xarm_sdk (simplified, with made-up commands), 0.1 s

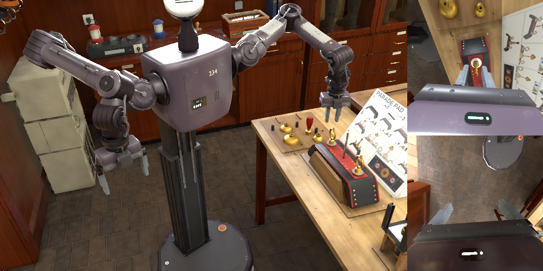R 284 -393 408, 0 0 -100, 0 100 0, 110. L 300 519 228, -2 2 -100, 61 80 0, 30. Base. Camera 1049 -622 1061, -69 45 -57, 59 81 -7
right.set_servo_cartesian([284.0, -393.5, 407.7, 180.0, -0.1, -180.0])
right.set_gripper_position(850)
left.set_servo_cartesian([299.6, 519.0, 228.2, 179.8, -2.0, 142.7])
left.set_gripper_position(231)
base.move(0.0, 0.0, 0.0)

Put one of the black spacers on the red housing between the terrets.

right.set_servo_cartesian([284.0, -393.3, 407.9, 179.9, -0.1, -180.0])
left.set_servo_cartesian([266.0, 531.4, 237.9, 180.0, -4.5, 133.8])
base.move(-0.1, 0.1, 0.0)
